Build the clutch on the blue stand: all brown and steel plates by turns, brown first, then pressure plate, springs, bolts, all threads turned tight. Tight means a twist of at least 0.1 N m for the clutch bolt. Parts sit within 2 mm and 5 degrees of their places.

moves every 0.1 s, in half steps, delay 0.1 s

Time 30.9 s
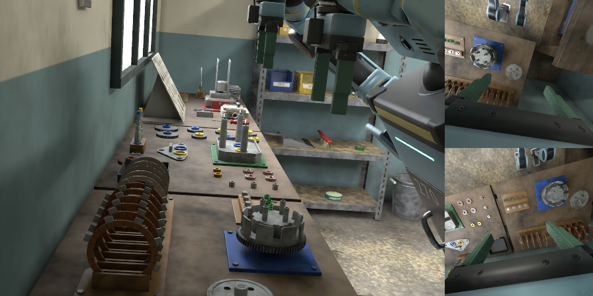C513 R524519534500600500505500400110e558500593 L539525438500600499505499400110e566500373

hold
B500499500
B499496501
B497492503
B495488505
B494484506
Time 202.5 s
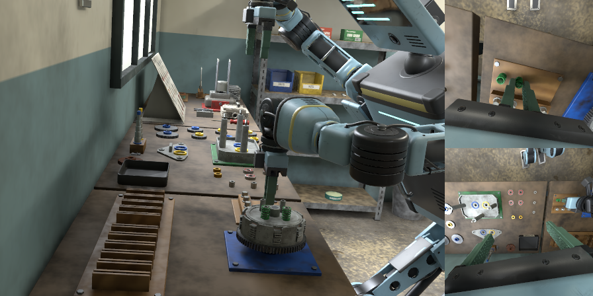C513 R525519610500600500527500404110e560499670 L535601542500600500506500400016e574549475

L496426478e502452486
L492416455
L488420437500502500500
L485434421
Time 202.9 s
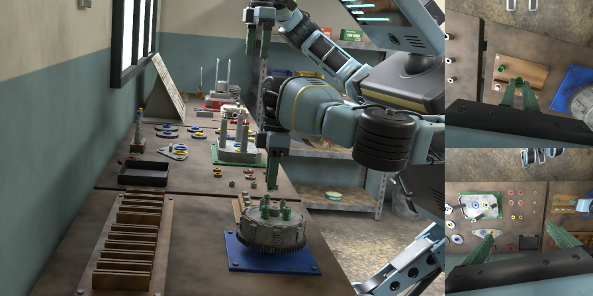C513 R525519611500600500527500404110e560499670 L534586537500600501506501400016e575541471

L483452411
L482468405498500501500
L482482400
L481490397e536490448
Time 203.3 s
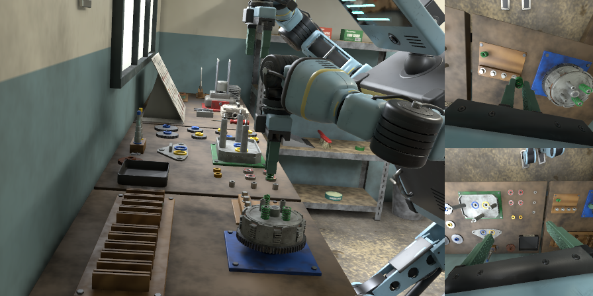C513 R525519610500600500527500404110e560499670 L531575518500600500505500400016e580536461

L479496397
L480498405
L484502419
L487504440
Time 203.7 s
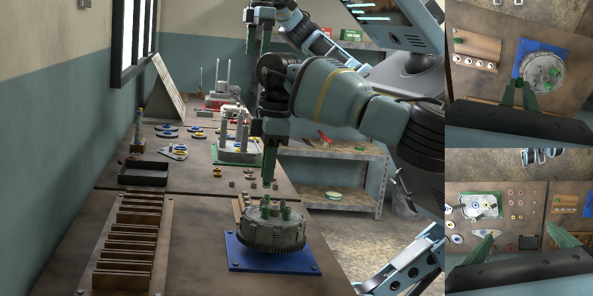C513 R525519610500600500527500404110e560499670 L528574499500600500505500400016e587536451

L493508466
L497510484
L499508494
L500504500
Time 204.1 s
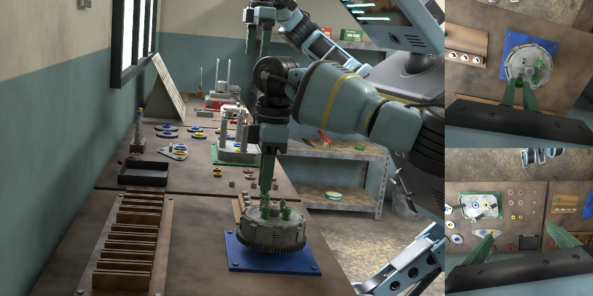C513 R525519610500600500527500404110e560499670 L526575488500600500505500400016e590537448

hold
L501500502500502500500
L500500500
hold
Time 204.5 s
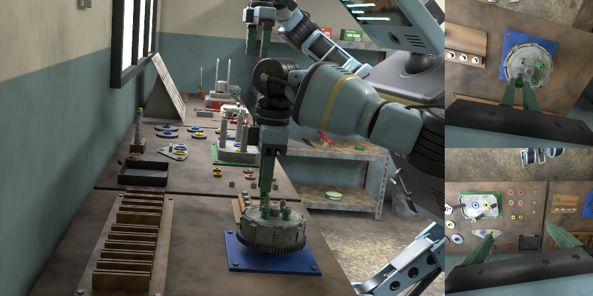C513 R525519610500600500527500404110e560499670 L526576488500600500504500400016e590537448

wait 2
L500502500
L500504500
L500510500
L500514500
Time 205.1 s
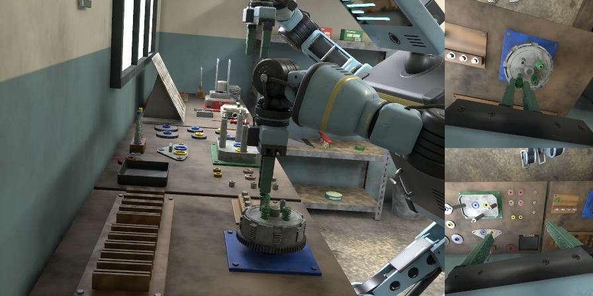C513 R525519610500600500527500404110e560499670 L526576488500600500504500400016e590537448

L500510500
hold
hold
L500512500
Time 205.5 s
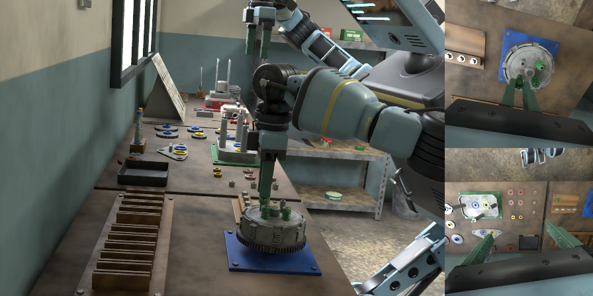C513 R525519610500600500527500404110e560499670 L526578488500600500504500400016e590538448

L500524500
L500524500
L500516500
hold
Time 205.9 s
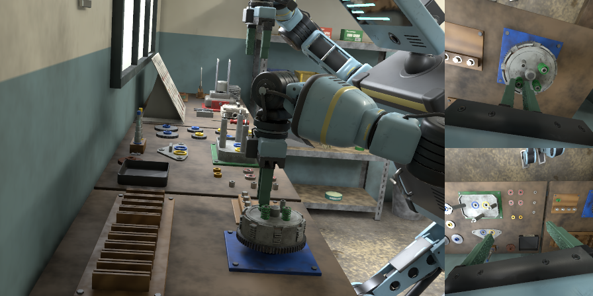C513 R525519610500600500527500404110e560499670 L526582488500600500504500400016e590540447

L500502500500500500510
hold
hold
hold
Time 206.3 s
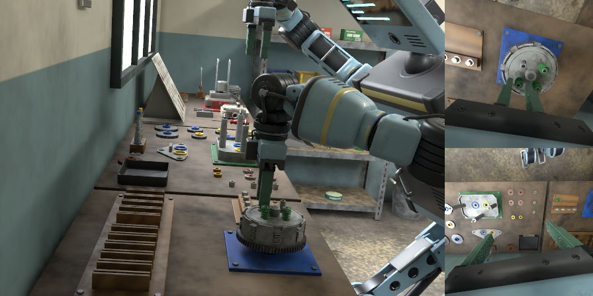C513 R525519610500600500527500404110e560499670 L526583488500600500504500400026e590541447

L500498500
L500488500
L502476504
L505470526e494480507
L509474553
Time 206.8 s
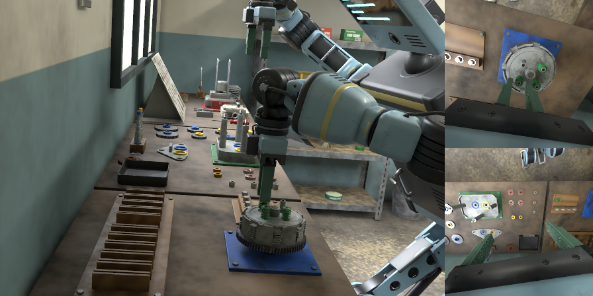C513 R525519610500600500527500404110e560499670 L526579488500600500504500400026e590540447

L512486578
L512494593
L516502601
L516504601e467498548
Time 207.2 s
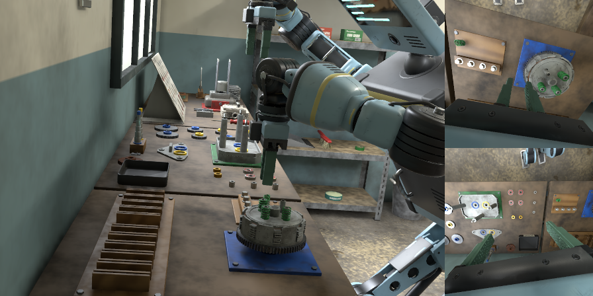C513 R525519610500600500527500404110e560499669 L528577506500600500504500400026e585537454

L517510598e467498553
L517514598e470502554
L515522590e471508556
L512528583e474512554
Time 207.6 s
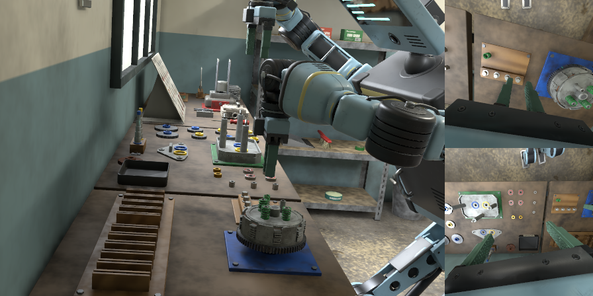C513 R525519610500600500527500404110e560499670 L532579527500600500504500400026e578537465

L509536573502498499500e480518547
L510544568
L511554561
L508554556
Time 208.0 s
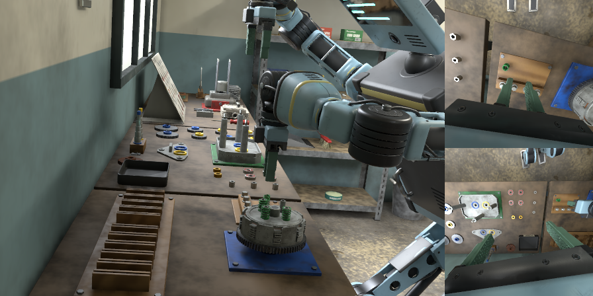C513 R525519610500600500527500404110e560499670 L534586541500600500505500400026e573541475

L505542540
L503528525
L503514512
L502506504
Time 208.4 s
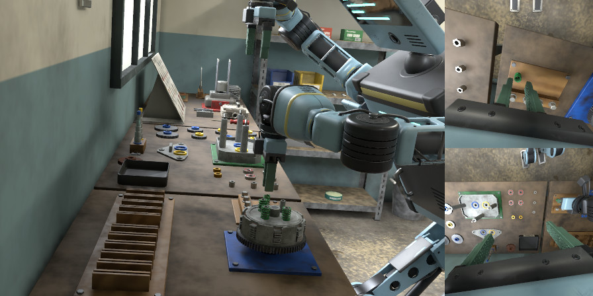C513 R525519610500600500527500404110e560499670 L535596551500600500505500400026e571546482

hold
L500500500
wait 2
L500512500
L500522500
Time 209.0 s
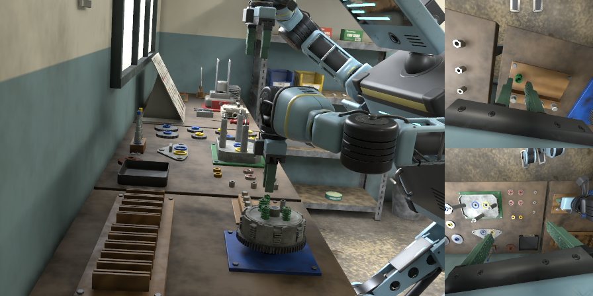C513 R525519610500600500527500404110e560499670 L535596551500600500505500400026e571546483

L500526500
L500520500
L500512500
L500506500
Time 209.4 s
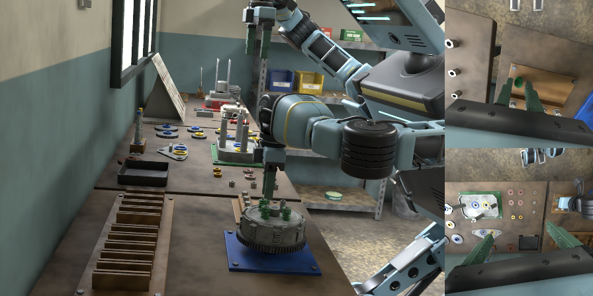C513 R525519610500600500527500404110e560499670 L535601551500600500505500400026e571549483

hold
hold
L500500500500500500474
hold
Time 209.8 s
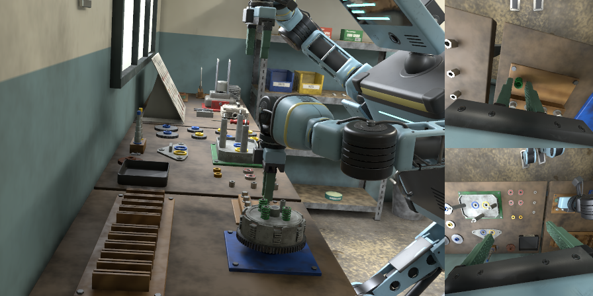C513 R525519610500600500527500404110e560499670 L535601551500600500505500400026e571549483

hold
hold
L500496500
L500478500
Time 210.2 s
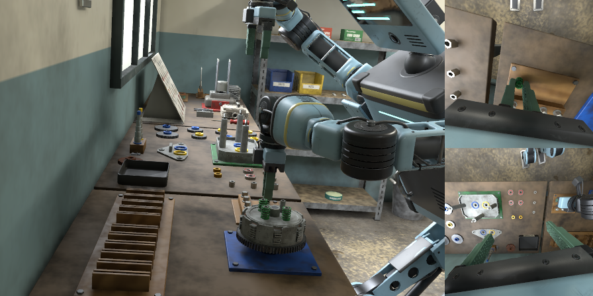C513 R525519610500600500527500404110e560499670 L535601551500600500505500400016e571550483

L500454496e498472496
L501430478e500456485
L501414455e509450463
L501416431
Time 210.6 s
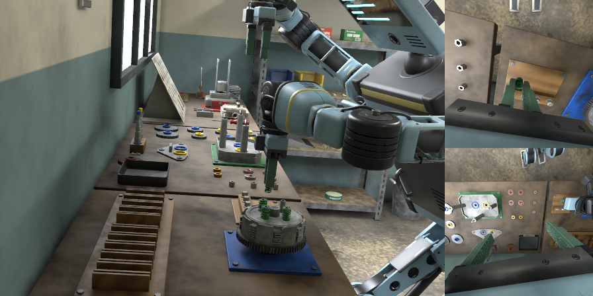C513 R525519611500600500527500404110e560499670 L535592549499600500505500400016e571544481

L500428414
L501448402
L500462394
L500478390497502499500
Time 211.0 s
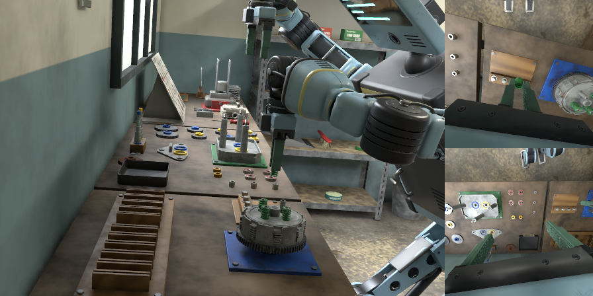C513 R525519610500600500527500404110e560499670 L535576529500600501505501400017e576537468

L501488387e546494428
L501496387e552498427
L499498388500500500500e553502434
L500500401e544506449
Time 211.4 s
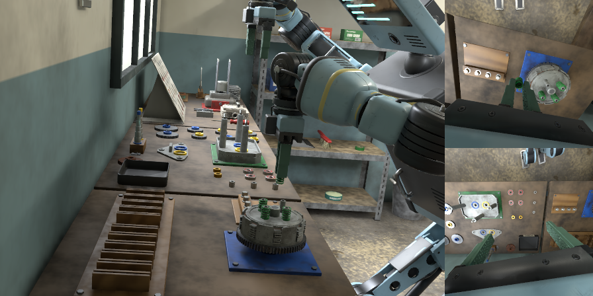C513 R525519610500600500527500404110e560499670 L536573507500600500504500400016e586536452

L500502419e537504461
L499508445e524506476
L499510470e514504487
L499510489
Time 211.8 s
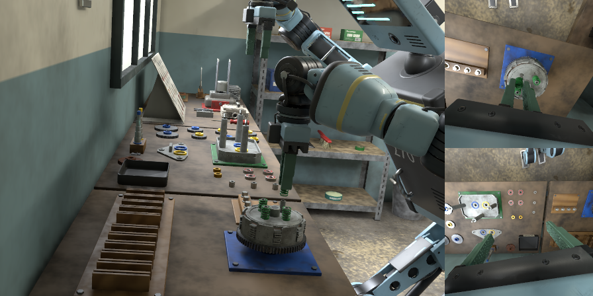C513 R525519610500600500527500404110e560499670 L536575489501600500504500400016e594537443

hold
hold
L500500500
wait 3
L500502500
L500506500
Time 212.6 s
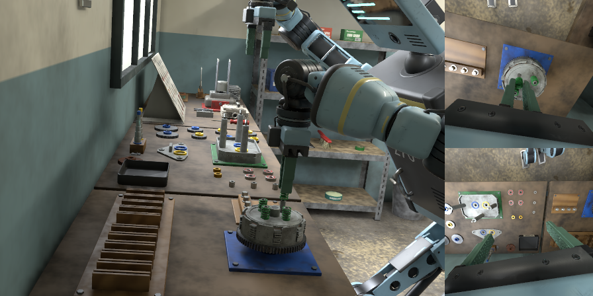C513 R525519610500600500527500404110e560499670 L536576488500600500504500400016e595538442

L500510500
L500514500
L500510500
L500504500
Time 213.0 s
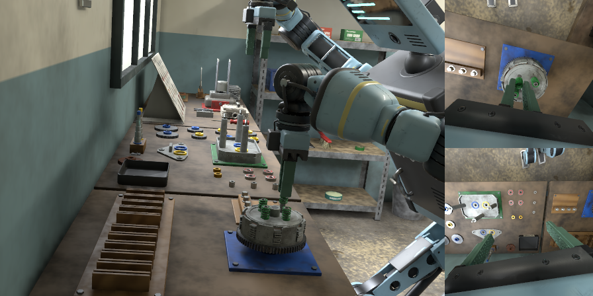C513 R525519610500600500527500404110e560499670 L536578488500600500504500400016e595539442

hold
hold
L500514500
L500524500
L500524500
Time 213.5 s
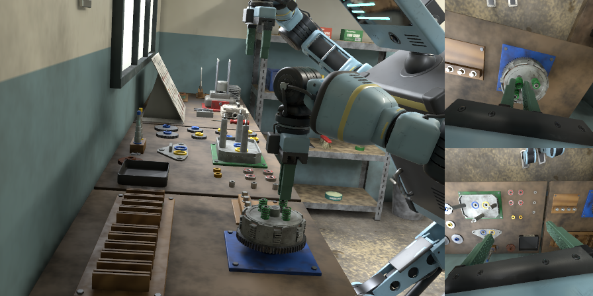C513 R525519610500600500527500404110e560499670 L536580488501600500504500400016e595539442

L500514500501500502500
L500508500
L500502500500500500510
hold
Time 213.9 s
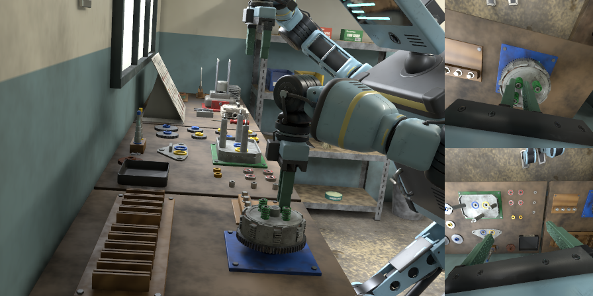C513 R525519610500600500527500404110e560499670 L536582488500600500504500400016e596541442

hold
hold
L500500500500492500500
L500500500500454500500
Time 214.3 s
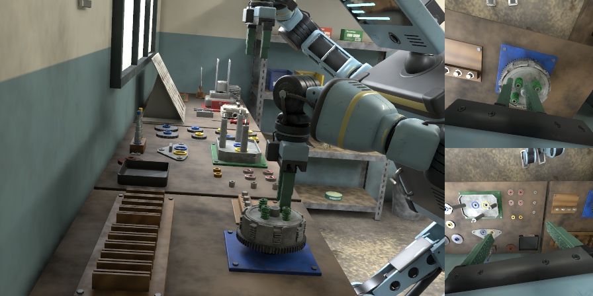C513 R525519610500600500527500404110e560499670 L536583488500600500504500400026e596541442

L500498500502418499500e498496501
L500488500502428499500
L499476503500456500500
L491470524500472500500
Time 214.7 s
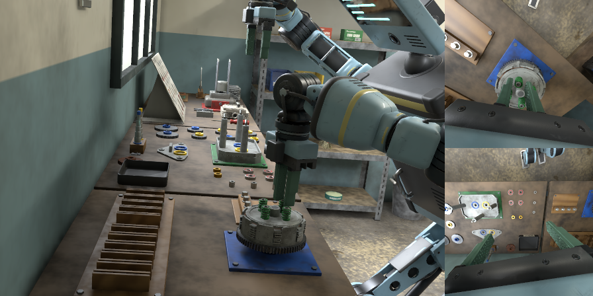C513 R525519610500600500527500404110e560499670 L536581488500600500548500413026e596541442

L482474548500476500500
L474486567500478500500
L469500581500478500490
L467514586502476499500e450498563
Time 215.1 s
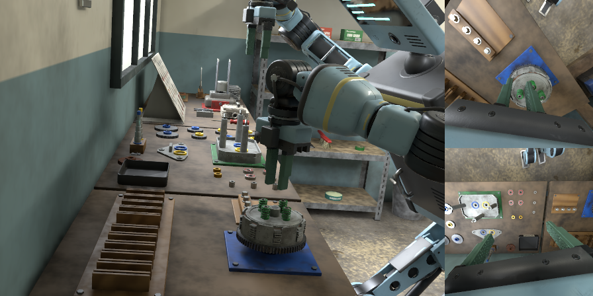C513 R525519610500600500527500404110e560499670 L532577499500600500563500423026e590538448

L469526581502476499500e457502560
L474538567500476500500
L478550557500476500500
L483560545500476500500
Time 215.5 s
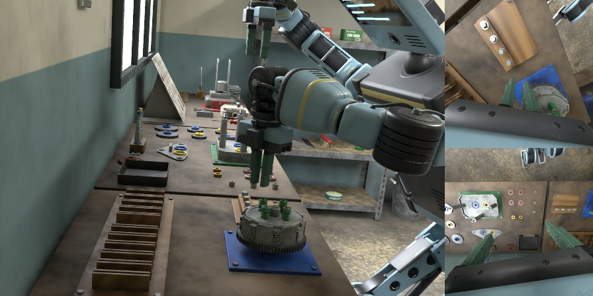C513 R525519610500600500527500404110e560499670 L525583515500600500576500435016e580539461

L486560537500476500500
L489548525501476502500
L494530516501478502500
L497514508
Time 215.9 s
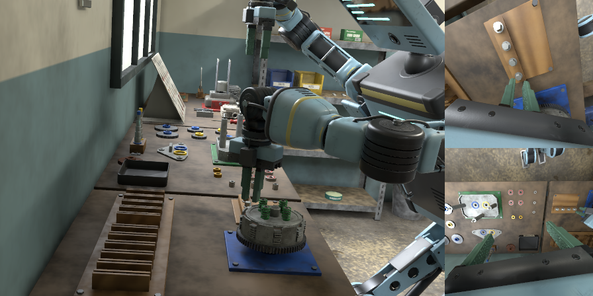C513 R525519610500600500527500404110e560499670 L523594522500600500587500450016e577546467

L499506503502496499500
hold
L500500500500500500500
hold
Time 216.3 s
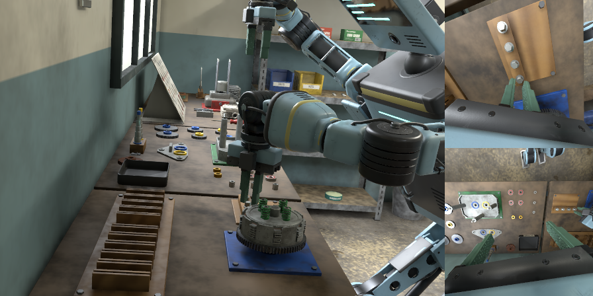C513 R525519610500600500527500404110e560499670 L522596523500600500588500453016e576547468

hold
hold
L500512500
L502524499
L504528498
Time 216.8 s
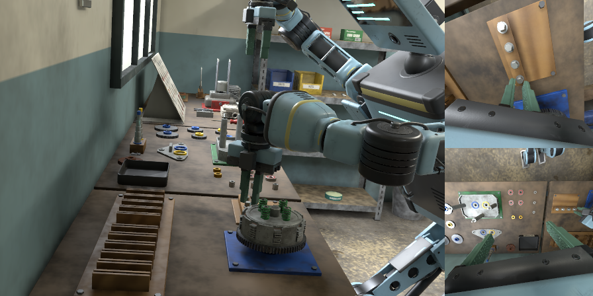C513 R525519610500600500527500404110e560499670 L522596523500600500588500453016e576547468

L502522499
L500514500
L500508500
hold
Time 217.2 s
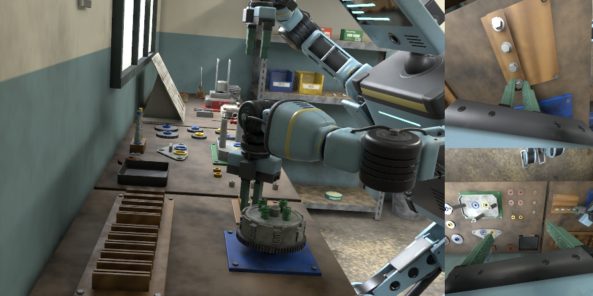C513 R525519610500600500527500404110e560499670 L523601523500600500588500453016e577550468

L502504499500500500484
hold
hold
L500504500
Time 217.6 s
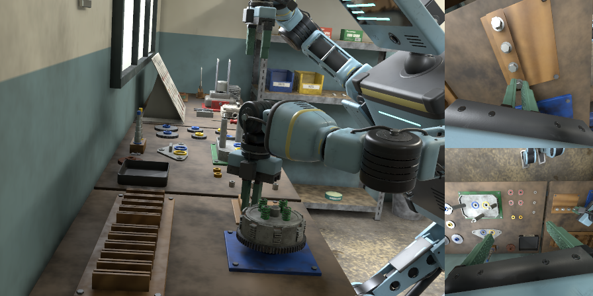C513 R525519610500600500527500404110e560499670 L523601523500600500588500453012e577550468

L500500500500496500500
L500484500500484500500e499486498
L501460497500470500500e497476499
L502430486500462500500e502462490
L502410471500462500500
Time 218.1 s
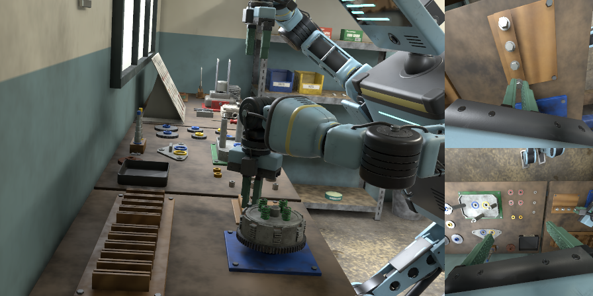C513 R525519610500600500527500404110e560499670 L523597523500600500593500464012e577547467

L503410450502462499500
L507424429501460497500
L507444411499460498500
L507462400500462500500
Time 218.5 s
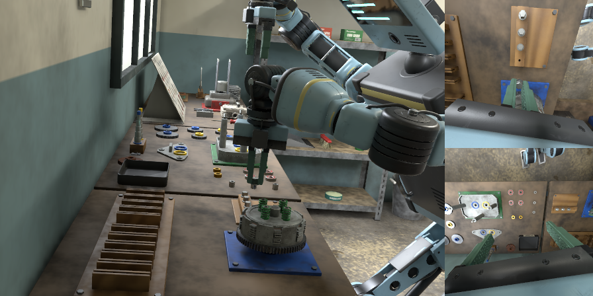C513 R525519611500600500527500404110e560499670 L524580513500600500600500492012e580539461

L507482396500462500500e540490444
L507492396500462500500e545492444
L506498404500462500500
L506502418500462500500
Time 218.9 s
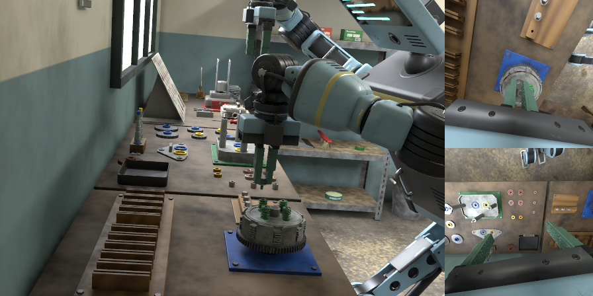C513 R525519610500600500527500404110e560499670 L526574491500600500598500521012e589537449

L503506446499462498500
L501512473499462498500
L499508489500462500500
L500504496500464500500
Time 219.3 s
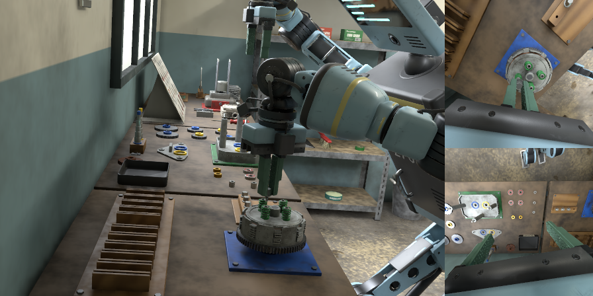C513 R525519610500600500527500404110e560500669 L527575478500600500588500548012e593538444

L500500500500476500500
L499502503
hold
hold
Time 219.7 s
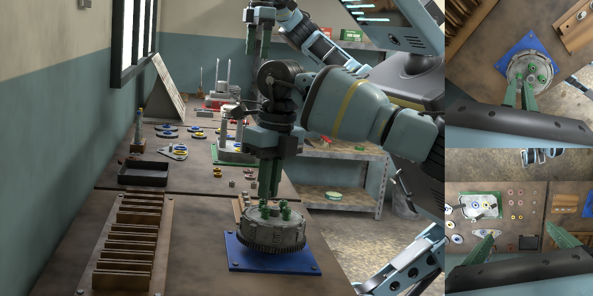C513 R525519610500600500527500404110e560500669 L527576478500600500578500563012e594538444

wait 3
L502502499
L502504499
L502506499
L500506500
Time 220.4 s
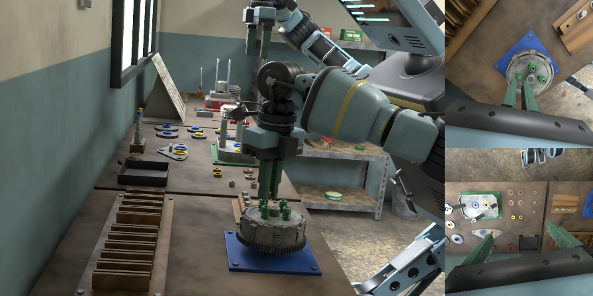C513 R525519610500600500527500404110e560500669 L527576478500600500578500562012e594539444

L500508500
L500510500
L501508502
hold
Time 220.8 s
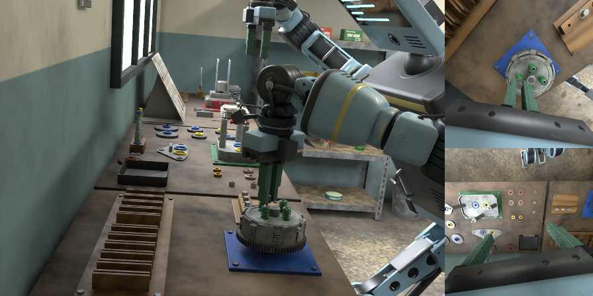C513 R525519610500600500527500404110e560500669 L527578478500600500578500562012e594540443

L500500500
hold
L500500500
L500504500
L500508500500508500500
L500506500500546500500e502498499
